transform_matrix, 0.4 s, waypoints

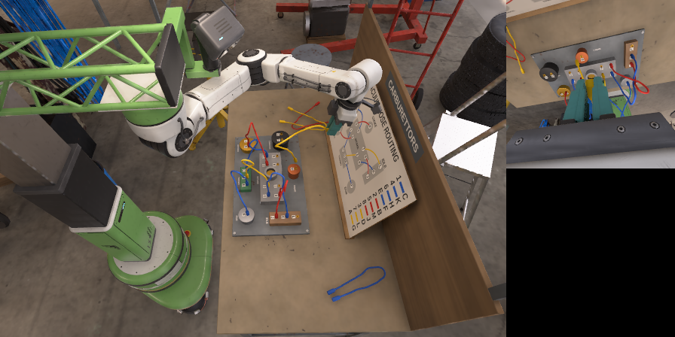R 806 146 367, -23 0 -97, -2 -100 0, 12. Base. Camera 591 -494 1125, -5 55 -84, 100 0 -7
matrix: 0.973 -0.020 -0.228 0.806 -0.019 -1.000 0.004 0.146 -0.228 0.000 -0.974 0.367; gripper: 0.012
base: 0.000 0.000 0.000

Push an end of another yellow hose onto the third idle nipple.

matrix: 0.861 -0.453 -0.232 0.809 -0.429 -0.891 0.147 0.081 -0.274 -0.027 -0.961 0.351; gripper: 0.000
